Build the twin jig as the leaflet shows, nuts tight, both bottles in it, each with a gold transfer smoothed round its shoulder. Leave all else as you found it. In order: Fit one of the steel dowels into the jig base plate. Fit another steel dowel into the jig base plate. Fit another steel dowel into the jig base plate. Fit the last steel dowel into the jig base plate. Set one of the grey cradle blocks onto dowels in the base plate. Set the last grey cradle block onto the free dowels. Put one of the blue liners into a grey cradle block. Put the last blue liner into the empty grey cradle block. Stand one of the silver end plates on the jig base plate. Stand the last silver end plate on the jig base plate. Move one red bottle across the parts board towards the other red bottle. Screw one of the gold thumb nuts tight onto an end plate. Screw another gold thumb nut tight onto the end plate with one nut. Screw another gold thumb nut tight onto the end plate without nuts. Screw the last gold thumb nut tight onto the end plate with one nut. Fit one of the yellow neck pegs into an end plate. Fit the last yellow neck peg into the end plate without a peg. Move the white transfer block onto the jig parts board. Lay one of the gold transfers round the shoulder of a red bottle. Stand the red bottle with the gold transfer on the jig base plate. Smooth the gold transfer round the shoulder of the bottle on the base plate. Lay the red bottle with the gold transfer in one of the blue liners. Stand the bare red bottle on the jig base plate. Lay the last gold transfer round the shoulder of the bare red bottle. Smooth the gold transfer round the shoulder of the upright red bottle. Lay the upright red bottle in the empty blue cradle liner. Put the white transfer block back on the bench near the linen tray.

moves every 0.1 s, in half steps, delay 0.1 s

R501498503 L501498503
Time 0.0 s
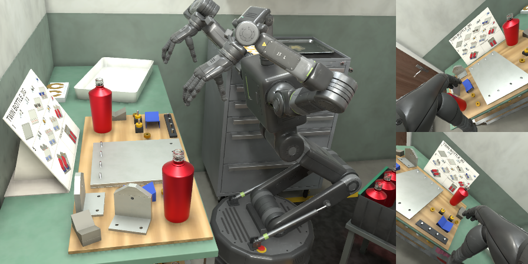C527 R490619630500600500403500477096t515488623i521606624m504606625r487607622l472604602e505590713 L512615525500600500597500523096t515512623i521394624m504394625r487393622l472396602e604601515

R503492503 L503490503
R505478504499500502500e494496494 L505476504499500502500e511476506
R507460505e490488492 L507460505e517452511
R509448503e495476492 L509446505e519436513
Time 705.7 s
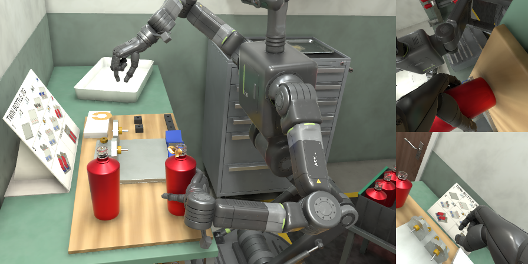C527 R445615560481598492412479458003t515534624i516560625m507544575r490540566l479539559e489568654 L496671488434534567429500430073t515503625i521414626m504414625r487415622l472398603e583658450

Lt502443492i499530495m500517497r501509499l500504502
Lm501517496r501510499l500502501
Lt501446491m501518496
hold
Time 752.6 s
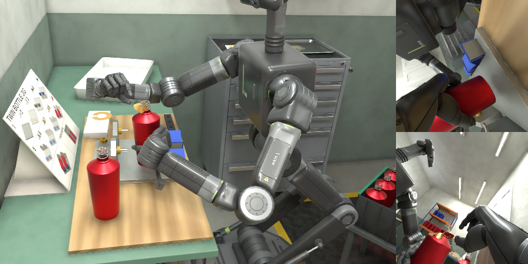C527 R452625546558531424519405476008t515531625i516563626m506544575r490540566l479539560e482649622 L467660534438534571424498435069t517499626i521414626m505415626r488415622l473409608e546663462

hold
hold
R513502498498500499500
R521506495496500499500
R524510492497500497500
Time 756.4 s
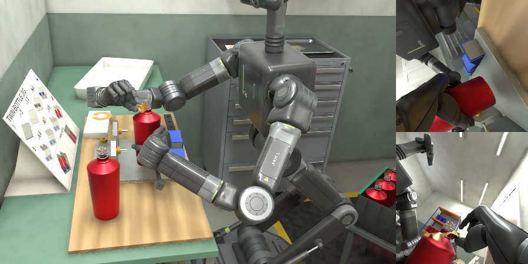C527 R459625532564527428518404479008t515531625i516563626m506544575r490540566l479539560e483650611 L467660534438534571424498435069t514499625i521414626m505414626r488414622l473397603e546663462

R507496498499498502500
R507496498 Lt498448492i499529495l499498499
R508496496500498500500
R508496496500498500500
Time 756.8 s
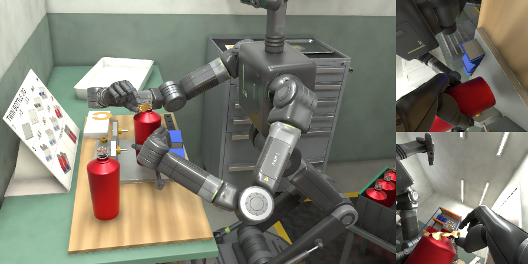C527 R460625531564528429519404480008t515531625i516563626m506544575r490540566l479539560e484650611 L467660534438534571424498435069t513498625i522414626m505414626r488413622l473395602e546663462

R506496496500498500500 Lt500448492r500508500l499501500
R505496498500498500500
R505496498500498500500
R505494498 Ll500503502
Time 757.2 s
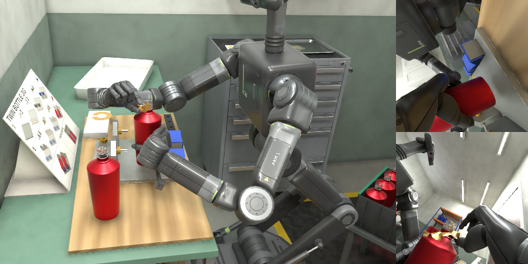C527 R461625530566528430519404480008t515531625i516563626m506544575r490540566l479539560e484649609 L467660534438534571424498435069t513498625i522414626m505414626r488413622l472396602e546663462

R504496499500498500500 Lt501448492l501521508
Ll501511506
Li499531495m500517497r500509499l500509504
Lr501509499l500502501
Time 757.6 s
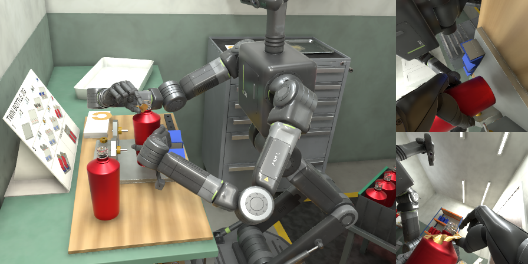C527 R461625529566528431519404480008t515531625i516563626m506544575r490540566l479539560e483649609 L467660534438534571424498435069t517499626i522414626m505414626r488414622l471405607e546663462

Lr501509499l501502501
hold
hold
Ll502496498
hold
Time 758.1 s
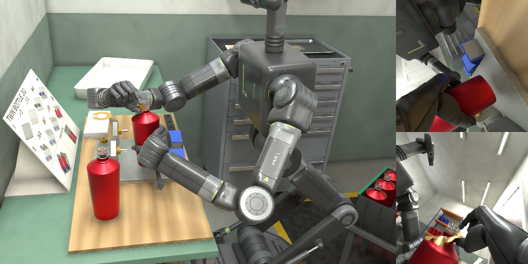C527 R461625529566528430519404480008t515531625i516563626m506544575r490540566l479539560e483649609 L467660534438534571424498435069t518499626i522414626m505415626r489415622l471403606e546663462

Ll502496498
Ll501496498
hold
Lt497448492i498530495m499516497r500508500l500497498
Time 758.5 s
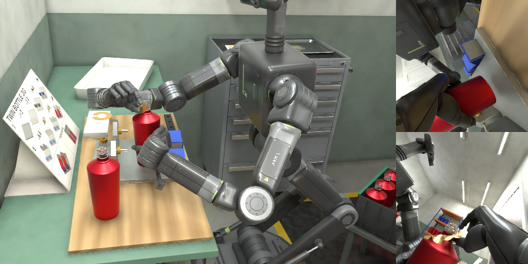C527 R461625529566528430519404480008t515531625i516563626m506544575r490540566l479539560e483649609 L467660534438534571424498435069t517499626i522414626m505415626r489414622l474397603e546663462

hold
R500498500
R496498499
R494498498
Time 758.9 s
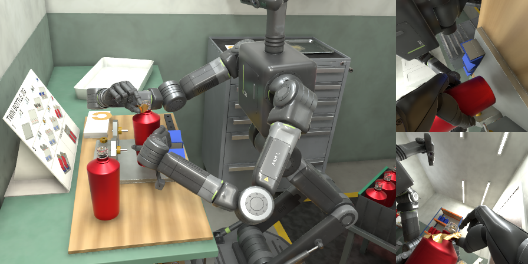C527 R461625529566528430519404480008t515531625i516563626m506544575r490540566l479539560e483648608 L467660534438534571424498435069t516499626i521414626m504414626r488414623l474397603e546663462

R492500499
R488498498499502502500 Lt497448492l498498499
R484496498501502503500
R482496498503504503500
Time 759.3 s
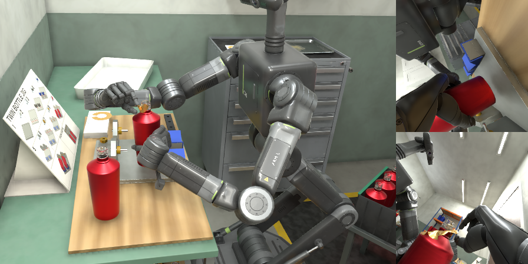C527 R458625528565528430519404479008t515531625i516563626m506544575r490540566l479539560e482645606 L467660534438534571424498435069t516499625i521414626m504414626r488414623l472396602e546663462

R482496498503506503500
R480494503506508506500 Lm501516497r500508499l500498499
R479486511510512508500
R479482522513518511500e487494546
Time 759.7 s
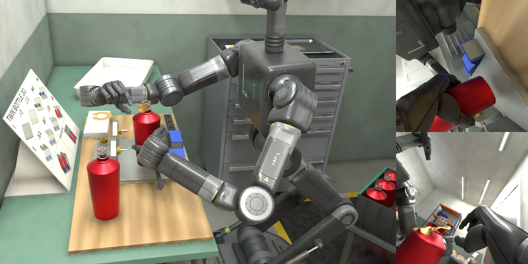C527 R453624528560534428522406474008t515531625i516563626m506544575r490540566l479539560e480641607 L467660534438534571424498435069t515499625i521414626m505414626r488414622l472395602e546663462

R482480532515522512500 Lm500515497l500504502
R488478538514522509500
R496478541512522507500
R500482536509520505500
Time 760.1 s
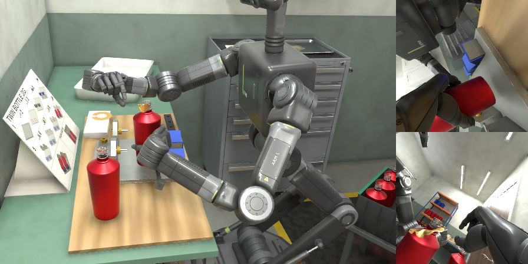C527 R449621535545546424523411460008t515531625i516563626m506544575r490540566l479539560e479643621 L467660534438534571424498435069t515498625i521414626m505414626r488414622l472398603e546663462

R500484530507516505500
R501490520505510504500
hold
R503496503500502500500
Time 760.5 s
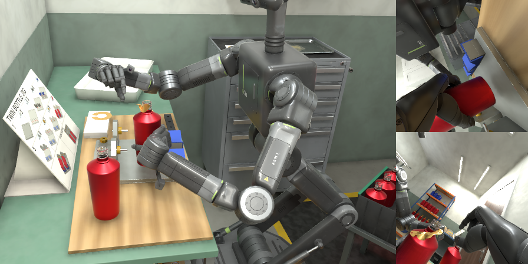C527 R449619539538550422522413455008t515531625i516563626m506544575r490540566l479539560e480644628 L467660534438534571424498435069t515498625i521414626m505414626r488414622l472399604e546663462

hold
R503498503
hold
hold
L502510501
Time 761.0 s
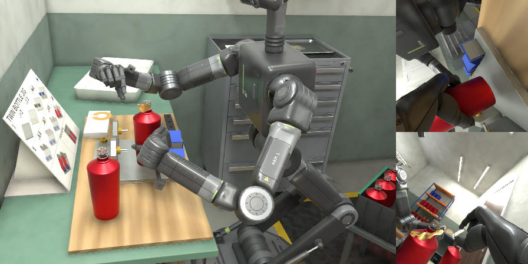C527 R449619539537550422521413455008t515531625i516563626m506544575r490540566l479539560e480645628 L467660534438534571424498435069t515498625i521414626m505414626r488414622l472399604e546663462

L502522501
L504528501
L504522501
L504516501
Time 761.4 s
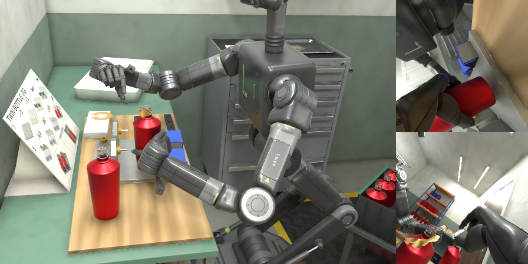C527 R449619539537550422521413455008t515531625i516563626m506544575r490540566l479539560e480645628 L467666534438534571424498435069t515498625i521414626m505414626r488414622l472399604e547665463

L502508501
hold
L502500501
Lt500448492i500530495m500516497l499496498
hold
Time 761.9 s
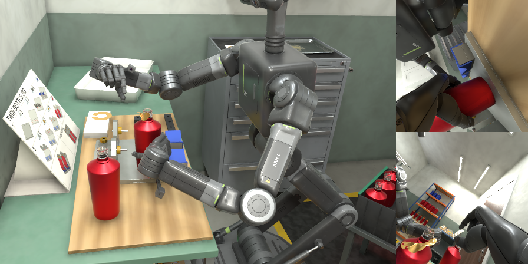C527 R449619539537550422521413455008t515531625i516563626m506544575r490540566l479539560e480645628 L467667534438533571424498435069t514498625i521414626m505414626r488414622l472397603e548666463

hold
Lt501448492l500503502
hold
Ll500499500
hold
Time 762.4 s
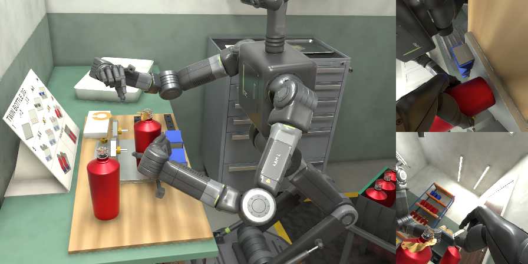C527 R449619539537550422521413455008t515531625i516563626m506544575r490540566l479539560e480645628 L468667534438533571424498435069t514499625i521414626m504414626r488414622l472395602e548666463

hold
L501500504t500463498i499521498m500511499r500506500
Lt500489501i500506500m500503500r500502500l499500500
Lt500501500i500499500m500499500r500499500l499500500
Lt499501500i501499500m500499500r500498500l500499500
Lt499500500i501498500m500498500r500498500
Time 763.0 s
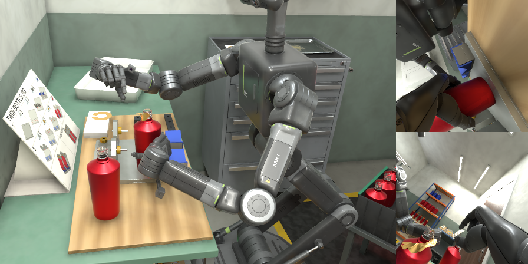C527 R449619539537550422521413455008t515531625i516563626m506544575r490540566l479539560e480645628 L468667534438533571424498435074t515502625i521412626m504413626r487413622l471396602e548666464

Lt500500501i500498500m500498500r500497500
Lt500505499i500492500m500492499r500492500
Lt501508498i500483498m500483499r500484500
L502498501t502509497m500484499r500488500l500501501
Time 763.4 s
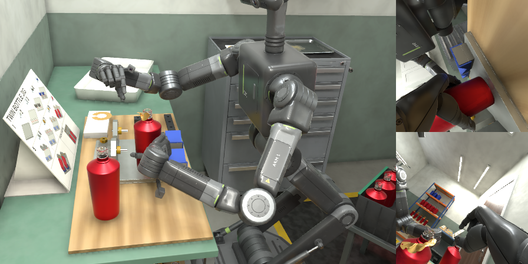C527 R449619539537550422521413455008t515531625i516563626m506544575r490540566l479539560e480645628 L467667534438534571424498435085t514506625i521405626m504407626r487406622l471395601e548666464

Lt501505499r500491499
Li500499500r500496499
Ll501501500
hold
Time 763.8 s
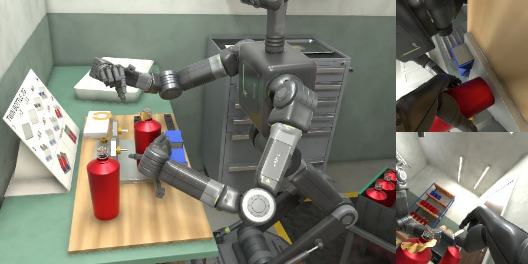C527 R449619539537550422521413455008t515531625i516563626m506544575r490540566l479539560e480645628 L468667534438534571424498435096t515512623i521393624m504393625r487394622l471395602e548666463

hold
Ll500501501
hold
Ll500500501
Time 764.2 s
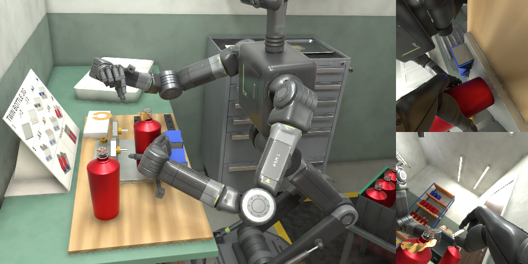C527 R449619539537550422521413455008t515531625i516563626m506544575r490540566l479539560e480645628 L467667534438534571424498435096t515512623i521394624m504393625r487394621l472396602e548666463

Ll500499500
hold
hold
L501498503500492500500
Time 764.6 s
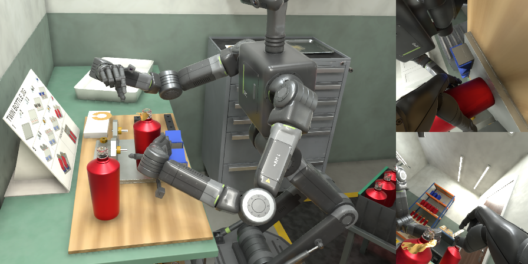C527 R449619539537550422521413455008t515531625i516563626m506544575r490540566l479539560e480645628 L467667534438534571424498435096t515512623i521394624m504393625r487394621l472396602e548666463

L501496503500482500500
L502496501500474500500
L503496499500468500500
L502498501500464500500l500501501
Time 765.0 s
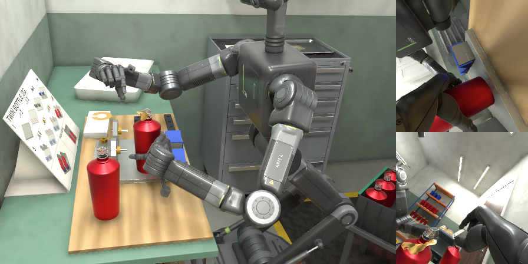C527 R449619539537550422521413455008t515531625i516563626m506544575r490540566l479539560e480645628 L467667534429534561434498425096t515512623i521394624m504393625r487394621l472395602e554667462

L503498503500462500500
L503498503500462500500
L503498503500462500500
L505498504500464500500l499500500
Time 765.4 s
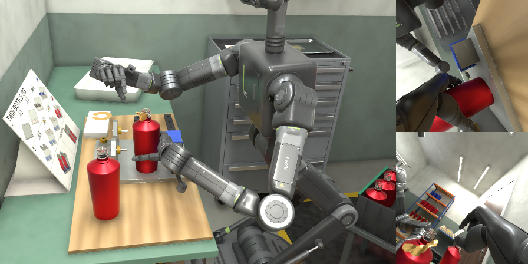C527 R449619539537550422521413455008t515531625i516563626m506544575r490540566l479539560e480645628 L467667533415534539458498409096t515512623i521394624m504393625r487394621l472396602e563668460

L504498506500464500500
L502498505500462500500
L502498505500462500500l500499499
L501498504500462500500l500498499
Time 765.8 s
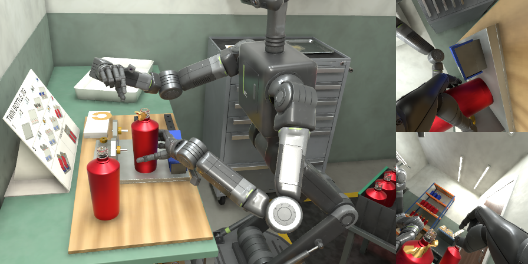C527 R449619539537550422521413455008t515531625i516563626m506544575r490540566l479539560e480644628 L467667533407534515483498401096t515512623i521394624m504393625r487394621l472397603e568673464

L501498504500462500500
L501498504498462499500l499497498
L501498504498462499500
L501498503499460502500l500499500
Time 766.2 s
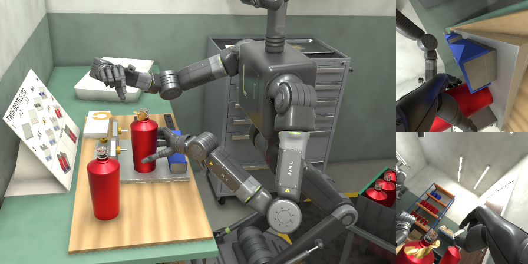C527 R449619539537550422521413455008t515531625i516563626m506544575r490540566l479539560e480644628 L467667533407534489510498401096t515512623i521394624m504393625r487394621l472396602e572684481

L501498503499460502500
L501498503498462499500e511528600
L501498504498462499500e503518584
L501498504500462500500l500501501e501512573
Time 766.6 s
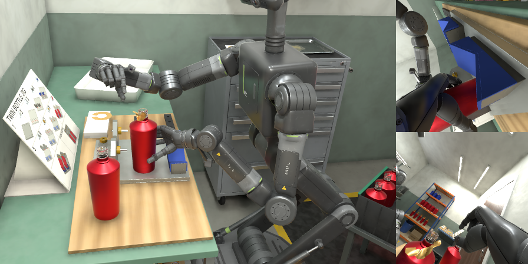C527 R449619539537550422521413455008t515531625i516563626m506544575r490540566l479539560e480644628 L467667532413534464538498407096t515512623i521394624m504393625r487394621l472395602e574690502

L501500503500462500500l500501501e498508570
L499498502500462500500e493506566
L499498502500462500500e487502559
L497498503497464501500e482498549
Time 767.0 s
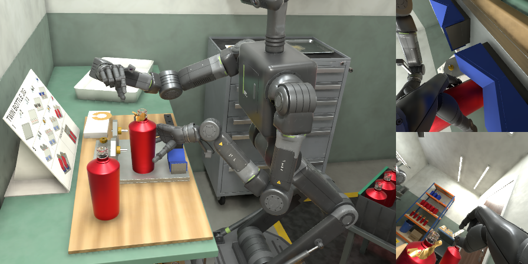C527 R449619539537550422521413455008t515531625i516563626m506544575r490540566l479539560e480645628 L467667532427535441562498421096t515512623i521394624m504393625r487394621l472395602e573691516

L497496503497466501500e477496540
L497496501500474500500e477496528
L498498499500482500500e480498514
L500498500500490500500e484500498
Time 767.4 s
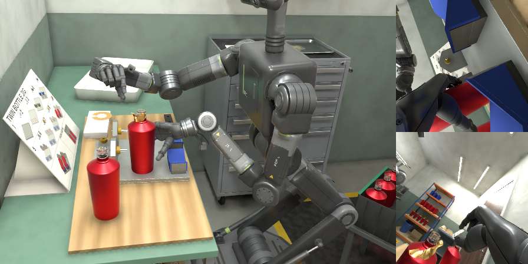C527 R449619539537550422521413455008t515531625i516563626m506544575r490540566l479539560e480644628 L467667533441534427577497437096t515512623i521394624m504393625r487394621l472396602e568691522

Le486500491
hold
hold
hold
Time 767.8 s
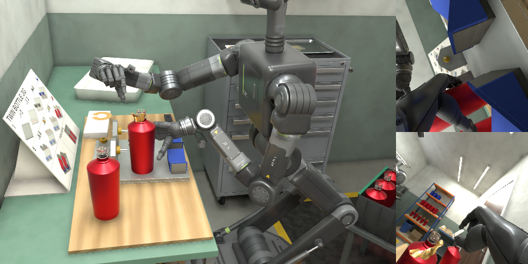C527 R449619539537550422521413455008t515531625i516563626m506544575r490540566l479539560e480645628 L467667533443534425579497439096t515512623i521394624m504393625r487394621l472396602e567691521

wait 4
L501498496
hold
hold
hold
Lt500496501i500505501m500505500r500505500
